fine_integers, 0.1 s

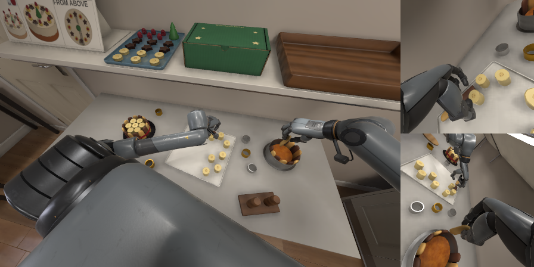R 555 -136 187, 23 3 -97, 14 99 7, 9, tips 16 33 123, 24 57 125, 6 58 124, -13 40 63. L 496 187 65, 0 0 -100, -100 7 0, 19, tips 17 -22 108, 26 -71 109, 6 -44 74, -13 -40 66. Base. Head 30 56. Camera 112 35 660, 48 28 -83, 50 -87 0
55515,-13636,18683,2179,29021,761,869,1572,3264,12325,2441,5733,12511,560,5833,12448,-1320,4035,6275,49614,18744,6527,21372,-22990,13,1871,1719,-2214,10758,2613,-7063,10900,560,-4407,7442,-1310,-4011,6636,0,0,0,5249,9761

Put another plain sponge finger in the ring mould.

58327,-12812,15747,2132,28985,700,0,1590,3543,12252,2444,5526,12442,560,5743,12445,-1315,4037,6311,49593,18746,6434,21373,-22988,25,1876,1682,-2188,10755,2577,-7074,10899,560,-4409,7453,-1329,-4025,6575,-1,1,1,5239,9760
